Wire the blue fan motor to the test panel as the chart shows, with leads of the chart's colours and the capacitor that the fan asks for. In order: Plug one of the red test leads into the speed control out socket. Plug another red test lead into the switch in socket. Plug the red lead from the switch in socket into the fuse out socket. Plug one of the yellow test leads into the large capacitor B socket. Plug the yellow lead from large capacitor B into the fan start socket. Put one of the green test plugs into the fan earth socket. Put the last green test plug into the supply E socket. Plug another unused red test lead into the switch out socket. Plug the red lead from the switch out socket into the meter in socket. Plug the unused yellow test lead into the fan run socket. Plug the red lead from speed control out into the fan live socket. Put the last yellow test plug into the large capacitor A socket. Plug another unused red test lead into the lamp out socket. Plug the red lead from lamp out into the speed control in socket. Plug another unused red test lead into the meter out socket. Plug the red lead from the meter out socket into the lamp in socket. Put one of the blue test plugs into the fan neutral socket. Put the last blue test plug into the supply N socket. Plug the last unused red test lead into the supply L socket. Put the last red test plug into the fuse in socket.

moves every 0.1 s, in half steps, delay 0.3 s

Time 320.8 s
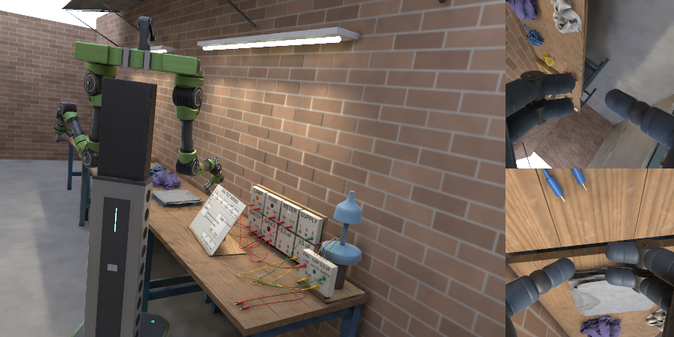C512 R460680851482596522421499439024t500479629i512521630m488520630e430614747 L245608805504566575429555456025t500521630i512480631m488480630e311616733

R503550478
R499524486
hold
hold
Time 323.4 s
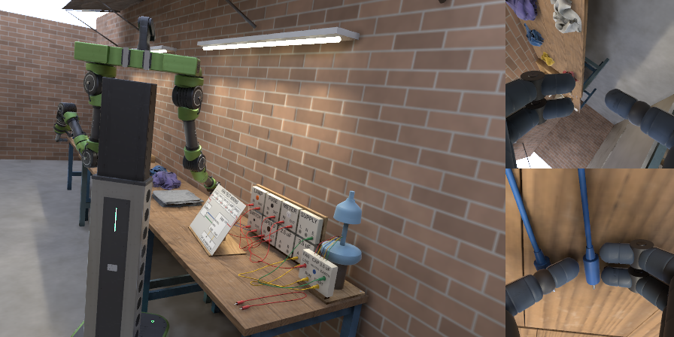C512 R464713846486598511441500420016t500483629i512516630m488516630e436609759 L245609805504566575429555456025t500521630i512480631m488480630e311616733

Rt500500501m500499499
Rt500503498i500498499m500497498
Rt500512491i500492495m500490494
Rt500520484i500486491m500484490
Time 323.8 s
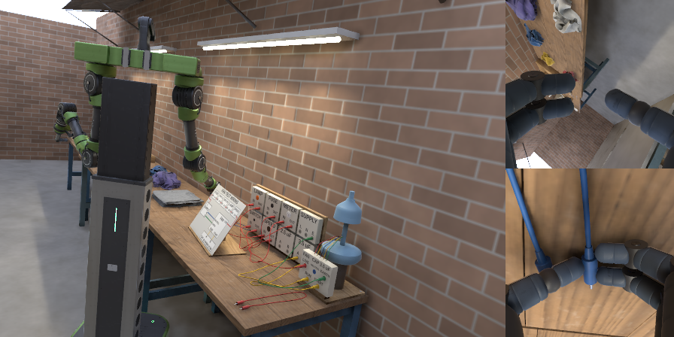C512 R465713846486598511441500419007t500487629i512512630m488511631e436609759 L245609805504566575429555456025t500521630i512480631m488480630e311616733

Rt500521483i500484490m500483489
Rm500482489
R500502496t500518487
hold
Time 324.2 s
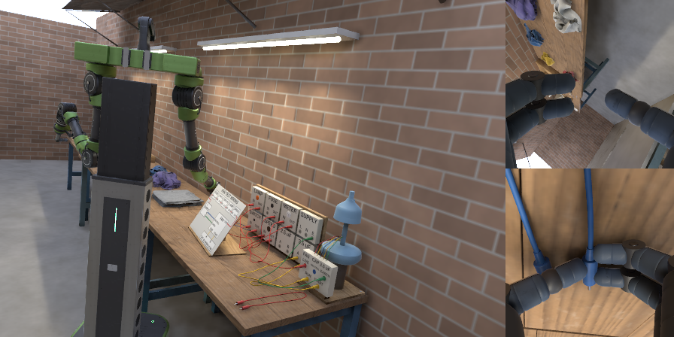C512 R464713846486598510441500419002t500491625i512511629m488510630e436609759 L245609805504566575429555456025t500521630i512480631m488480630e311616733

hold
R500498496
R500492496
R500484496
R500472498t500516488m500483489
R498446502504502504500t500514491i500487492m500485491
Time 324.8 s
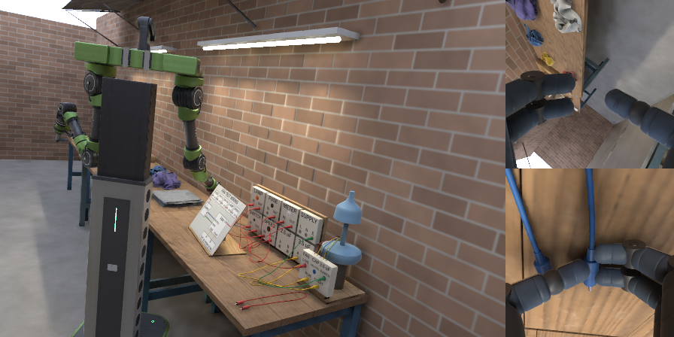C512 R464713846486598510441500419002t500491625i512511629m488510630e436609759 L245609805504566575429555456025t500521630i512480631m488480630e311616733

R496418504506504508500t500512492i500488493m500487492
R494384506512506509500
R492356508517504511500t500512492
R490332508521502511500t500514490i500486492m500485491
